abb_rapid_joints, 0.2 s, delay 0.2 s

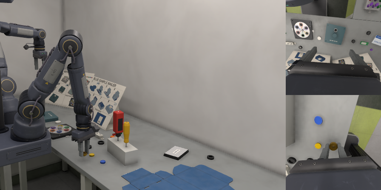R joints 24 22 -8 140 -62 16 -75, 254 -316 44, 0 0 -100, -97 -24 0, 27. L joints 8 -2 -7 94 -20 83 -13, 350 385 344, 0 0 -100, 0 100 0, 110. Torso joints 587. Base. Camera -410 -1443 651, 66 72 -24, 74 -67 4
T_ROB_R: MoveAbsJ [23.8,21.5,-7.6,140.0,-61.8,16.4,-75.1], vmax, fine, tool0;
T_ROB_R: g_MoveTo 27.0;
T_ROB_L: MoveAbsJ [7.7,-2.2,-7.0,94.5,-19.8,82.9,-13.0], vmax, fine, tool0;
T_ROB_L: g_MoveTo 110.0;
Set_torso [587.0];
Set_base [0.0,0.0,0.0];

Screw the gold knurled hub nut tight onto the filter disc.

T_ROB_R: MoveAbsJ [6.6,24.4,1.8,142.1,-61.7,23.8,-67.4], vmax, fine, tool0;
T_ROB_R: g_MoveTo 22.2;
T_ROB_L: MoveAbsJ [7.7,-2.1,-7.0,94.4,-19.8,82.9,-13.0], vmax, fine, tool0;
Set_base [0.0,0.1,0.0];
